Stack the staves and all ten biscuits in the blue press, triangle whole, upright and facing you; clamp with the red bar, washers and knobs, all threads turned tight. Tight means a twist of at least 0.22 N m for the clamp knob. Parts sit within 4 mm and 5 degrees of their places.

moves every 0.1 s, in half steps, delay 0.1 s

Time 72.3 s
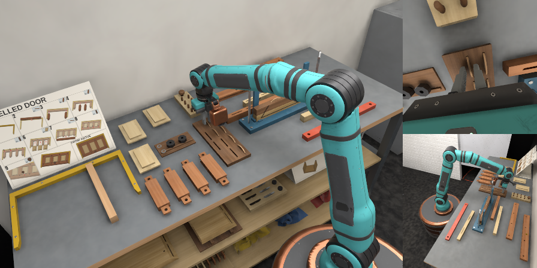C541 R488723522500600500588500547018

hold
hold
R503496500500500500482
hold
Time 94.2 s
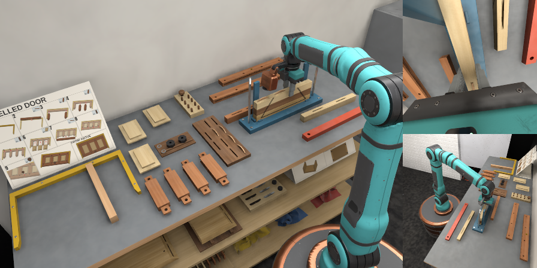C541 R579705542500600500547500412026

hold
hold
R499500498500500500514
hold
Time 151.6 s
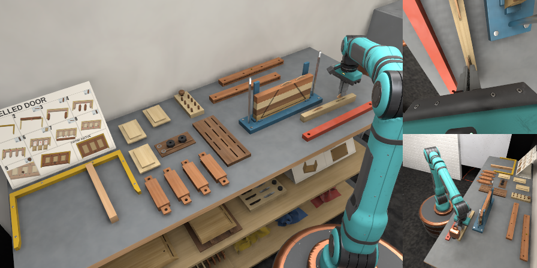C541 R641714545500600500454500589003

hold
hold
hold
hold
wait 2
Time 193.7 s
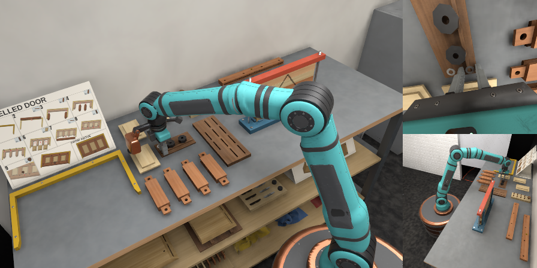C541 R443725482500600500551500414026

hold
R502498499500500500496
hold
R503498500500500500496
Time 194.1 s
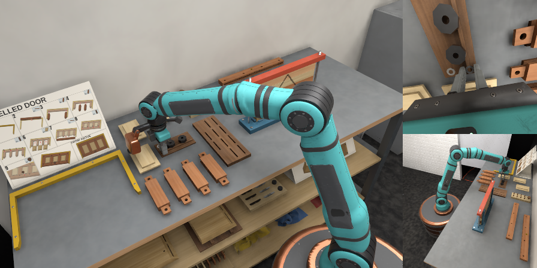C541 R442725482500600500551500414020

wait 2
R502494499
R502482499
R504464499
R520438499
R541420500
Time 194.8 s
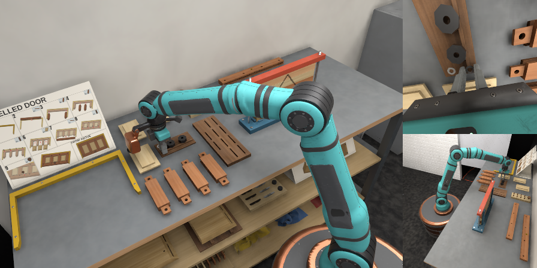C541 R442724482500600500551500414019

R575416500
R607422500
R631432501
R641438500
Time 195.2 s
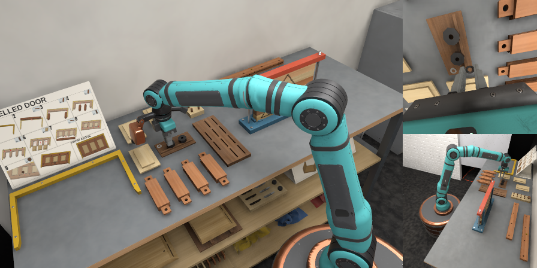C541 R451712482500600500551500414019

R646444501
R646448501
R648450500
R648450500
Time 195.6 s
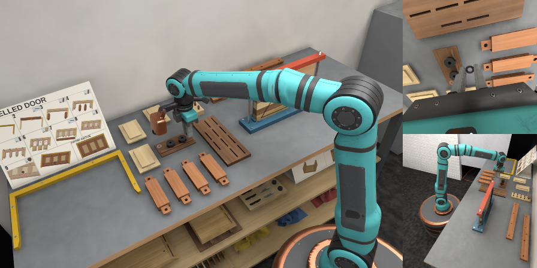C541 R473703483500600500551500414019

R649450501
R649450504
R647450508
R646450514
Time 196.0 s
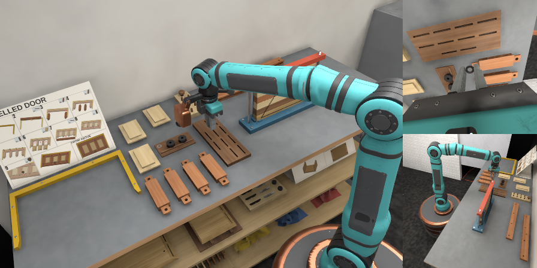C541 R496696483500600500551500414019

R647450521
R646448529
R643448538
R639446546
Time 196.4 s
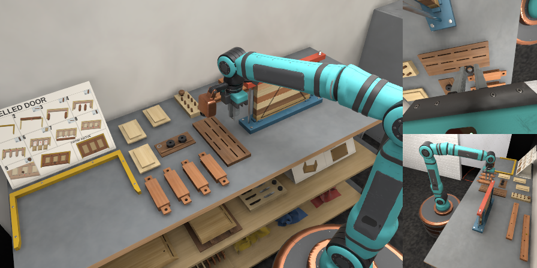C541 R518689486499600500551500414019

R634446555
R630444563
R627444572
R622444578
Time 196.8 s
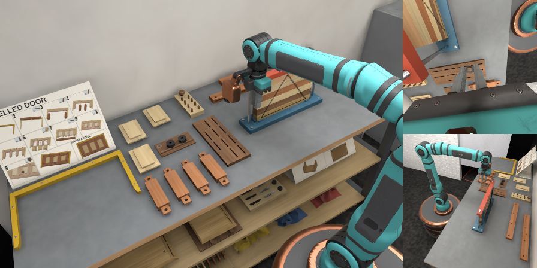C541 R539681494499600499551500414019

R618444586
R613446593
R610446598
R607446601
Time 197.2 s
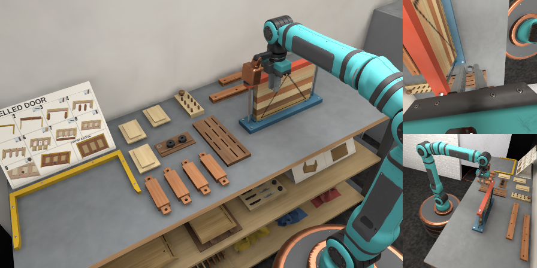C541 R557672506499600499551500414019

R607448604
R607450604
R607454604
R608456602
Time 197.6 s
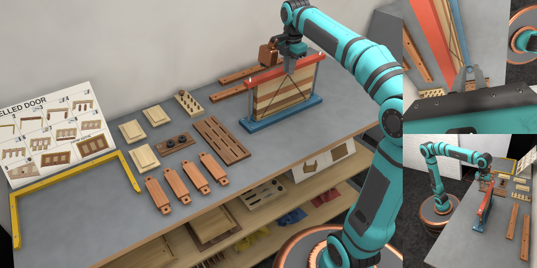C541 R573664522499600499551500414019

R610462604
R611470606
R612482607
R611494606
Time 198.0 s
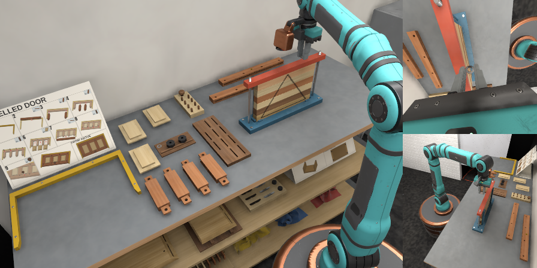C541 R590658538499600499551500414019

R603508596
R590520584
R565528560
R541530536
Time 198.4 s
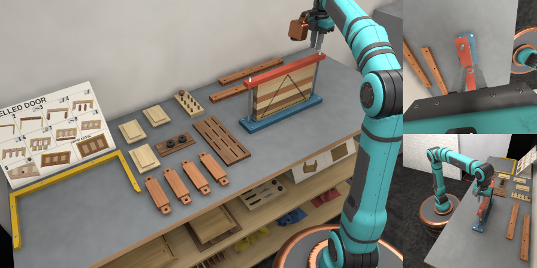C541 R606659554499600499551500414019

R520522517
hold
hold
R499500498
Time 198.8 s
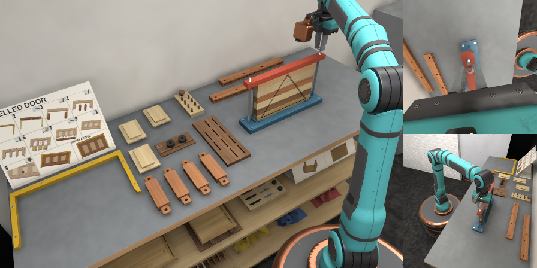C541 R611663559500600500551500414019

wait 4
R497498497
R496498495
hold
hold
